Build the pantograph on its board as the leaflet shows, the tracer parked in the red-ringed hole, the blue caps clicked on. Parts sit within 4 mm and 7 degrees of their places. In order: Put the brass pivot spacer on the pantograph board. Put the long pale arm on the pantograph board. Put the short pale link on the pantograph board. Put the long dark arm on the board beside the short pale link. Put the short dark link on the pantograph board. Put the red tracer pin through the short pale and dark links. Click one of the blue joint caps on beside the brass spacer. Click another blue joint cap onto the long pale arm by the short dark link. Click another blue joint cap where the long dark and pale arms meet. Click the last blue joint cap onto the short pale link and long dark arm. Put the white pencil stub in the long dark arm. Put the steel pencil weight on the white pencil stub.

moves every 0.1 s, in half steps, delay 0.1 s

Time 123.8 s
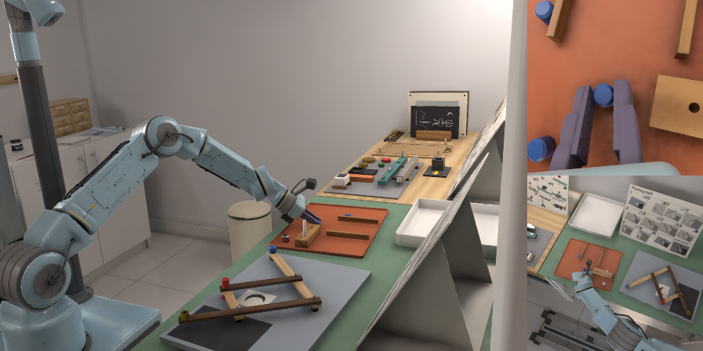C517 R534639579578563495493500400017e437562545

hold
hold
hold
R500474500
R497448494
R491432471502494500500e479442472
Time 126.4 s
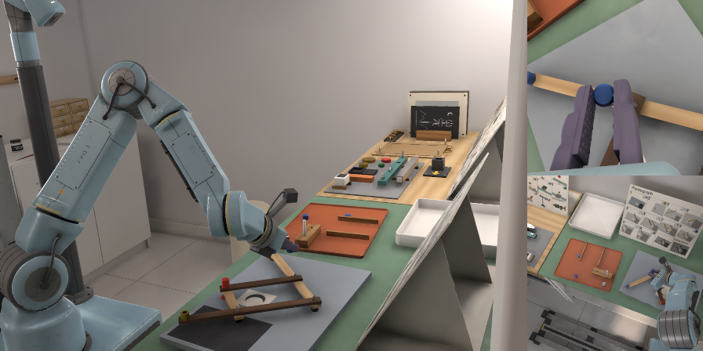C517 R512619495558563552567500426017e437530507

R492518465500492500500
R496510482
R499508492500498500500
R500504496
hold
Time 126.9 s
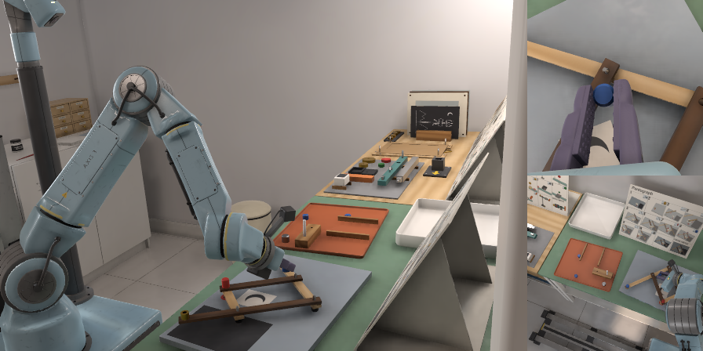C517 R510623486554563556572500430017e444532500

hold
hold
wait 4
R512504517500498502500
R521508530
R522514534498500502500
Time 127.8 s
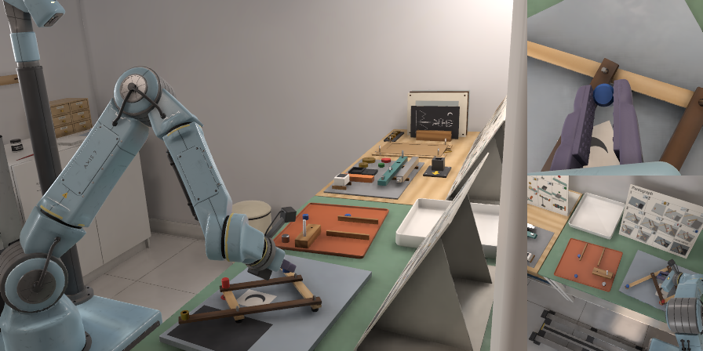C517 R511624487553563556572500431017e445532500

R517514526
R510514515
R505512506
R500506500
R500504498
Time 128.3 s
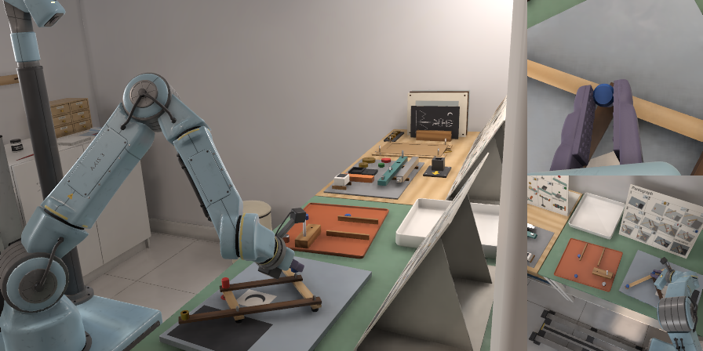C517 R515627493553564556572500431017e447536505

hold
R500502500
hold
hold
R500504500500500502500
R500508500
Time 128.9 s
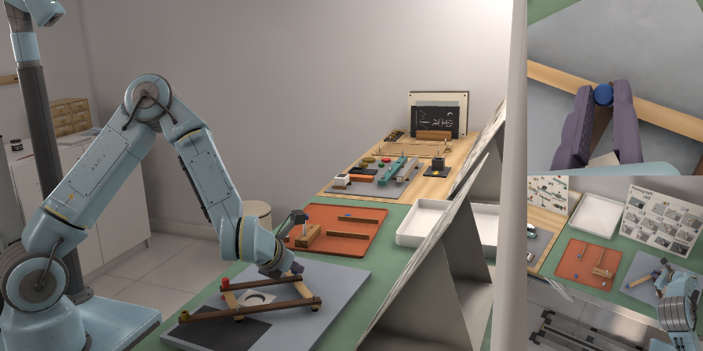C517 R515628493553564556572501431017e447536505

R500512500
R498514500
R498516500
R500516500
hold
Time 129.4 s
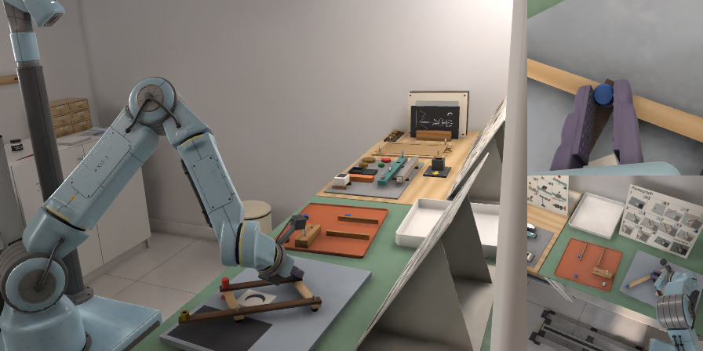C517 R514631493553564556572501431017e449538505

hold
R500504500
R500496500
R500494500
R500492500
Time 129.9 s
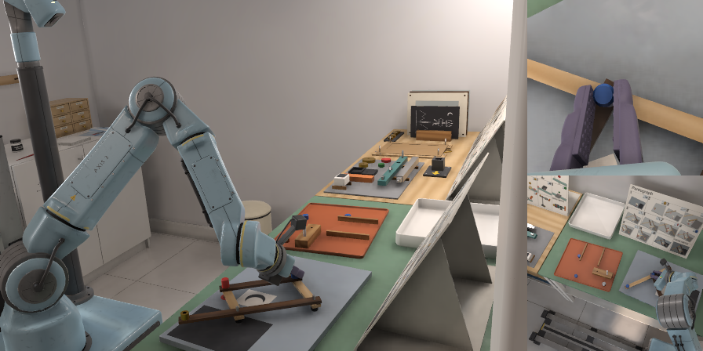C517 R514631493552565556572501431017e449538505

hold
hold
hold
R500502500
R500506500
hold
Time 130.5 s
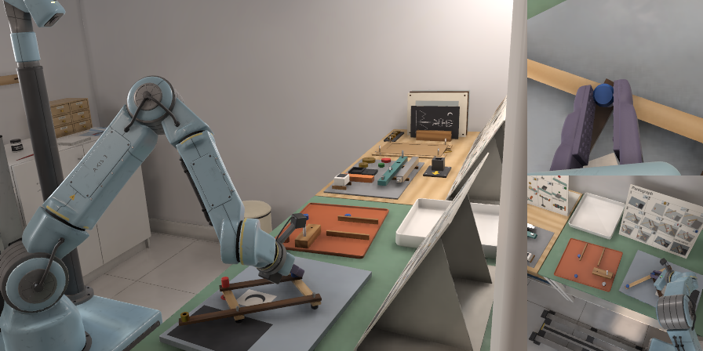C517 R514630493553565555572501431017e448538505

R500502500500500500500
hold
hold
R500500500500500500510
hold
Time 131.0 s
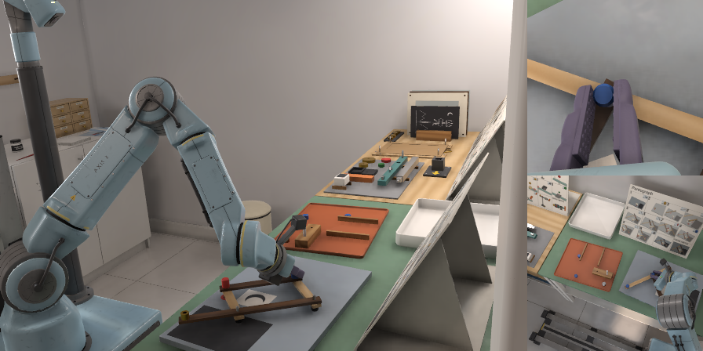C517 R515631493552565556572501431017e449538505

hold
hold
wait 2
R495478494e488488499
R493456495
R496446523500504500500
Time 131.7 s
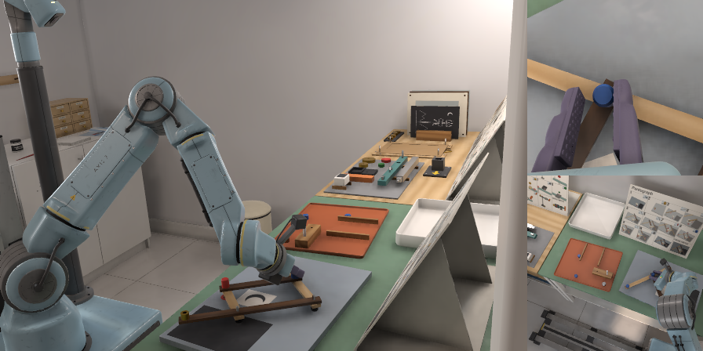C517 R514629493552565555572501431027e448537505

R502450558500510500500
R503462584500514500500
R506474592500518500500e439496565
R509484598500520500500e442508573
R507492600502520498500e446514574
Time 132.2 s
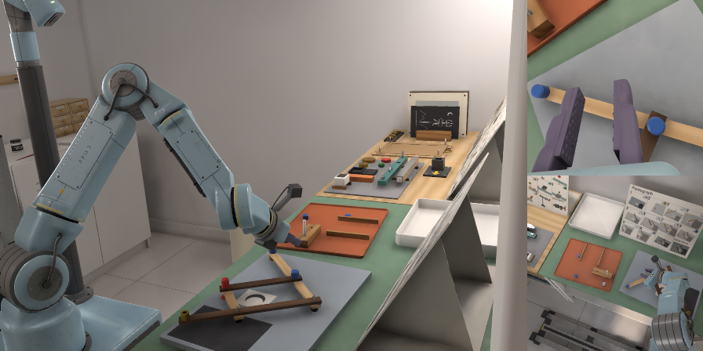C517 R515618508558565550565501424027e433531515

R507498600502520498500e450522572
R507502600500522500500e450528572
R507506600500522500500
R509508600500522498500
R509508598500522498500
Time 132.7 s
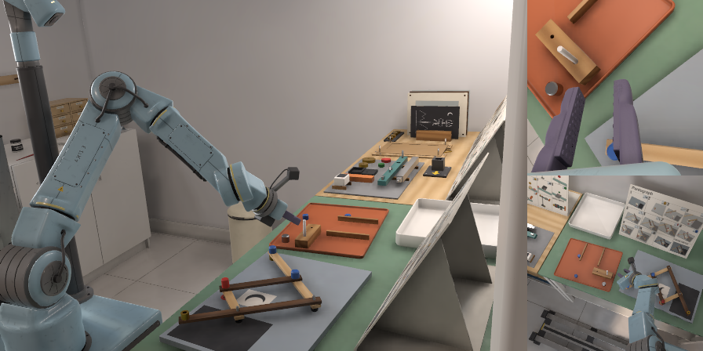C517 R517617535567564538549501413027e418537534

R507510598500522498500
R507512600500522498500
R507514598500520500500
R506518594500518500500
R506520590500518498500
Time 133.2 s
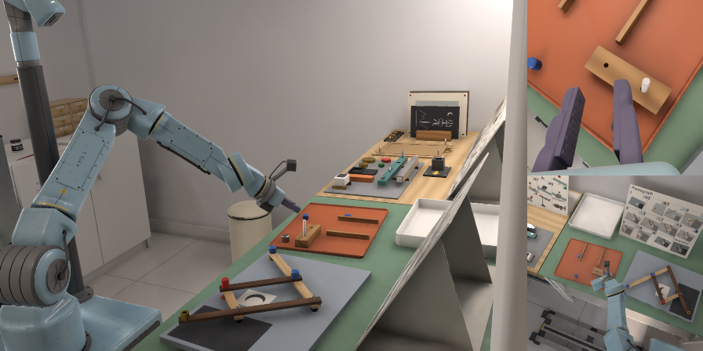C517 R519620562574563523530500405027e412544545

R506524590500518498500
R506528588500516500500
R507530578500514500500
R503528564500510500500
R503520544500506500500
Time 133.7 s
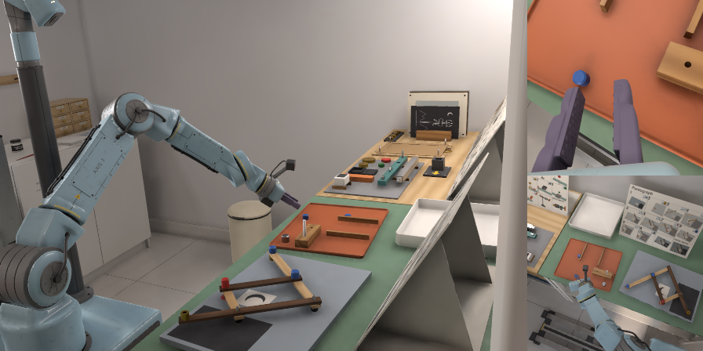C517 R521627585578562511514500401027e422550544

R503510524500504500500
R501506512
R501504508
R500502502500500498500
R500500500
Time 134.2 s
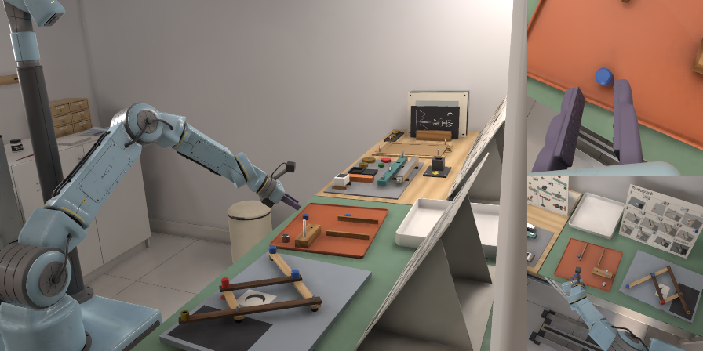C517 R521630593578562508511500401027e425555547

hold
hold
R513516505
R527530507
R529538505
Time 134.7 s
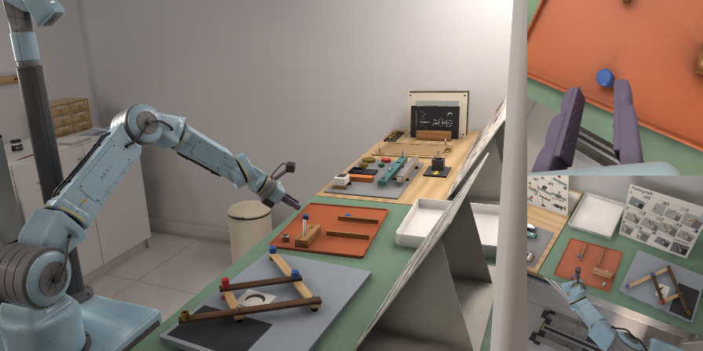C517 R522631593578561508511500401027e426557548

R521532506
R513524507502500500500
R506516503
R502506502
hold
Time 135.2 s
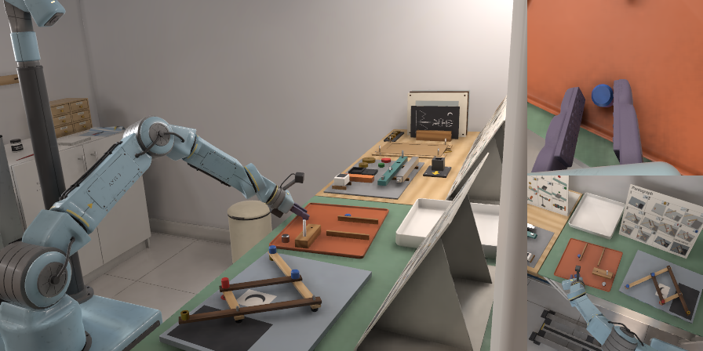C517 R527639594578562508510500401027e431564550

hold
R500500500500500500483
hold
hold
hold
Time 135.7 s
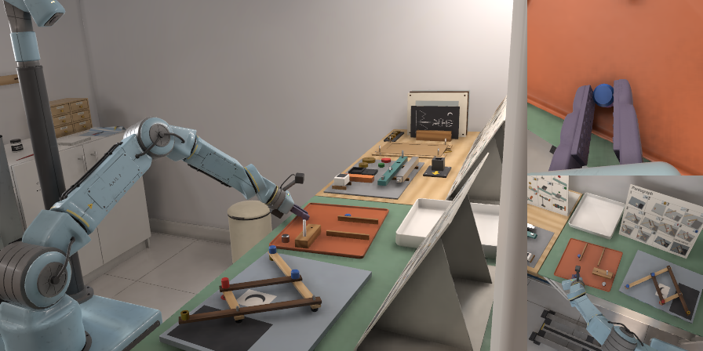C517 R527639595578561509510501401018e431564550

hold
hold
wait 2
R500476500
R499452494
R496438468
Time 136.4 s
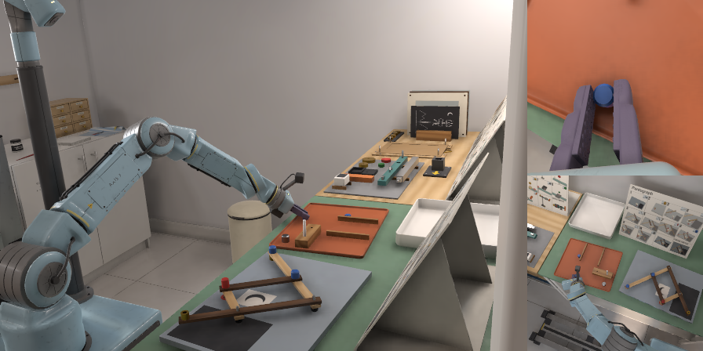C517 R527638595578561508511500401017e431563549

R494438442
R489442421
R488454411
R489464405
R491470398498502502500
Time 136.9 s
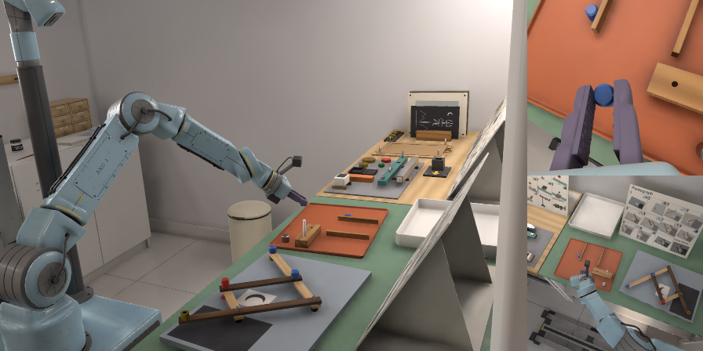C517 R525622579578561509511501401017e425546540

R489478397
R489486397498500500500
R489492399e448514536
R489492397e463516530
R490492394e482510518
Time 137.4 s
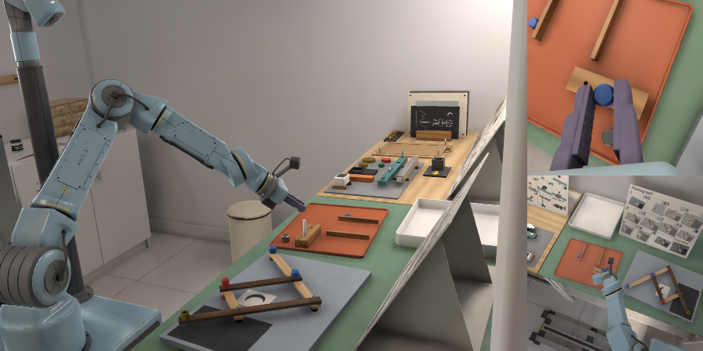C517 R522616551578562508511500401017e413541541

R489492397e495504507
R490496394e508500497
R490496394e517494488
R490498394e524490481
R488500395e531488474
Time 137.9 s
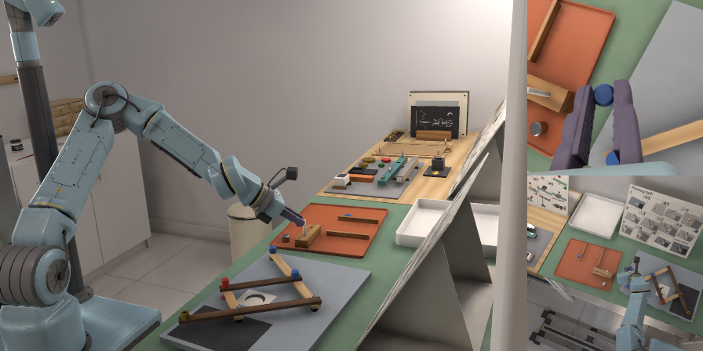C517 R519614522578562508510500401017e412542542

R488502395e537488472
R489506397
R490512394
R491518396
R489524401498500500500
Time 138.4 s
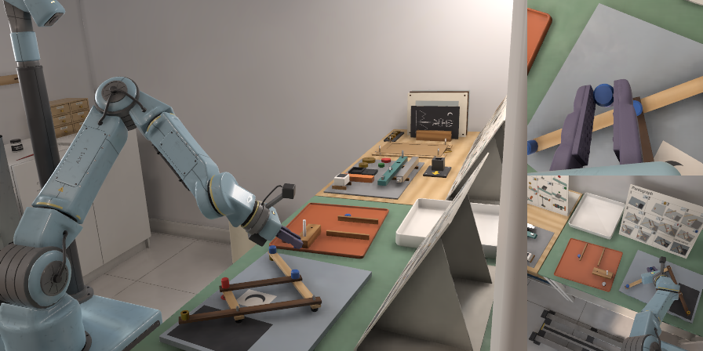C517 R516615494578562508510500401017e423539534

R489528405
R491528415
R493524432
R493518456
R497512474
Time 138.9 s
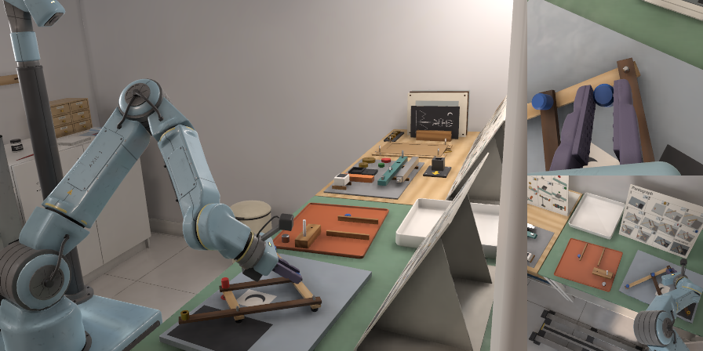C517 R513622470578563508510499401017e440541522

R499506488
R499502494
hold
hold
hold
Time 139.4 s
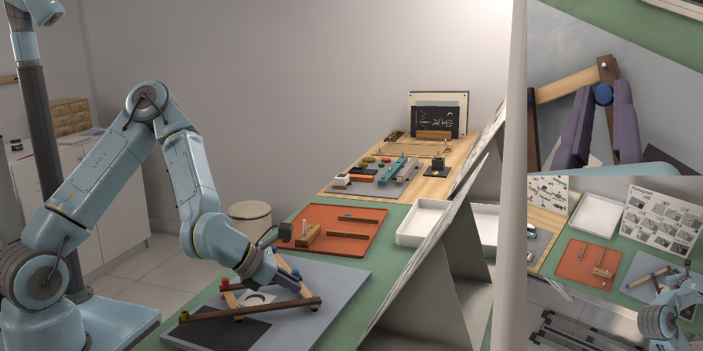C517 R513624466578563508511499401017e443541519

R519502504
R535506508
R541510510500502500500
R535508508
R523510504
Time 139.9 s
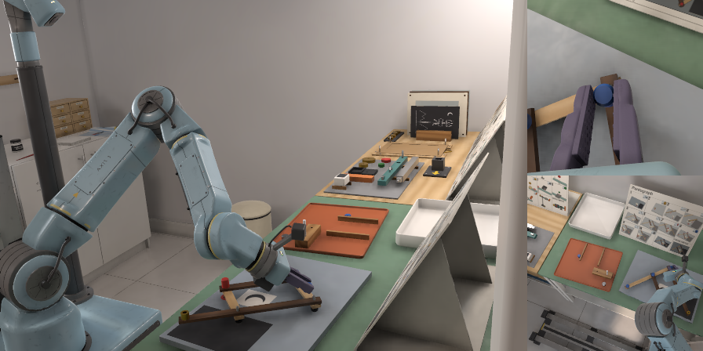C517 R520625468578563507510499400017e446544521

R506512501
R500510500
hold
R500502500
hold
hold
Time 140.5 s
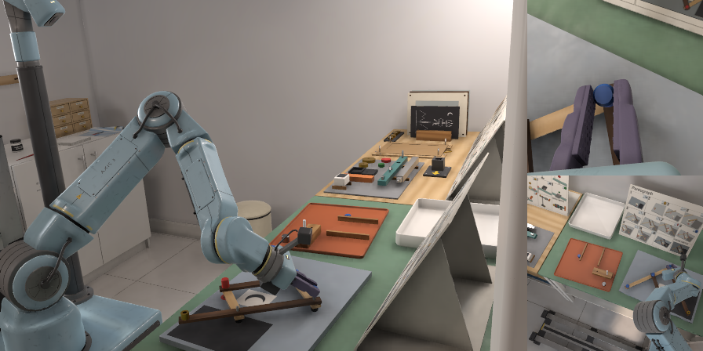C517 R521628468578563507510499400017e448547521

hold
R500502500
R500506500502500500500
R500512500
R500514498
R500516500
R500514500
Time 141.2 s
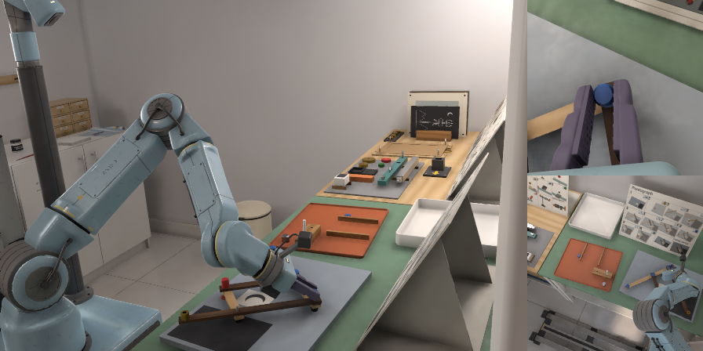C517 R521630468578562508510500400017e449549521

R498512500
hold
hold
R500502500e499504506
R500494500
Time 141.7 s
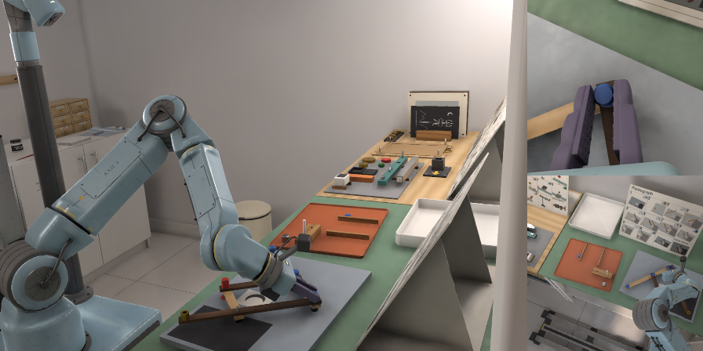C517 R521630468578562508509501400017e450550521

R500492500
R500492500
hold
hold
hold
R500504500
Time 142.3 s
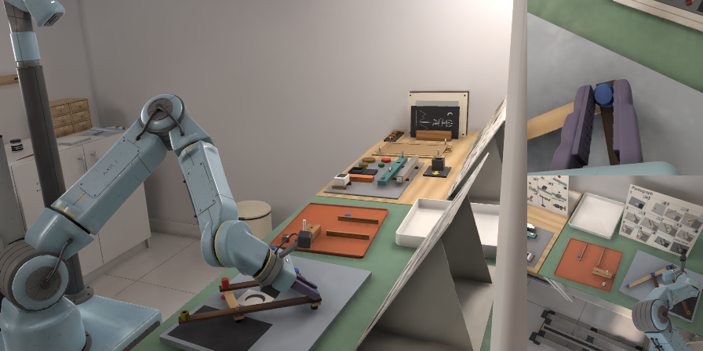C517 R521629468578562507510500400017e449549522

R500508500
hold
hold
hold
R500500500498500500510
hold
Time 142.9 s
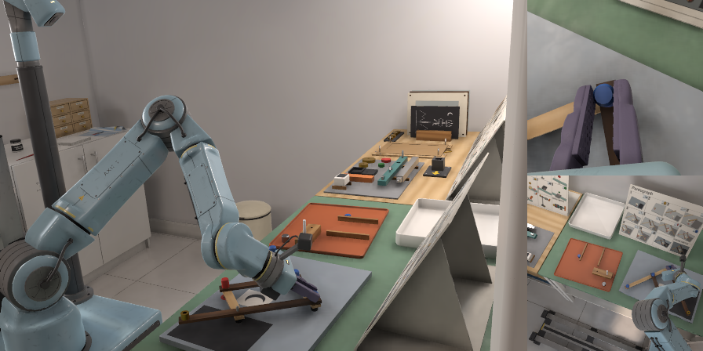C517 R521630468578563508510500400017e450550522

hold
hold
hold
hold
R496486498
R492470497
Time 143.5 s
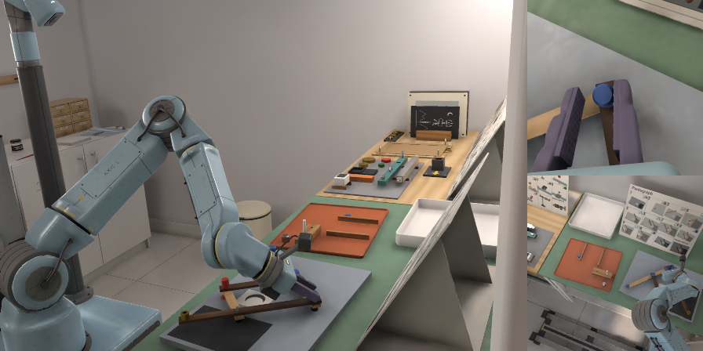C517 R521630468578563507510499400027e450550522

R490456497
R492454499
R494460499
R498472500
R500486500
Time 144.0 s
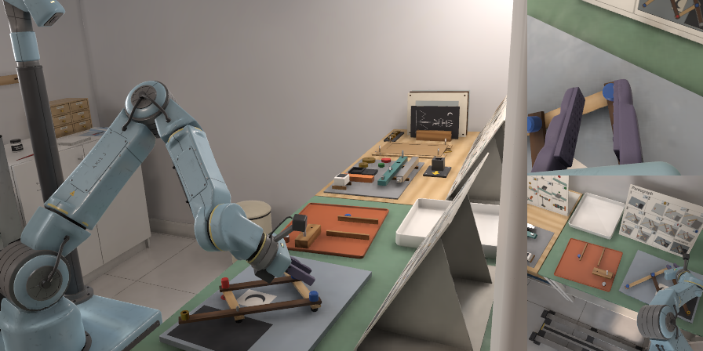C517 R519620467578563507510499400027e443541519

hold
R502500500
hold
R500500500 B500502500
B500509500
B500523500
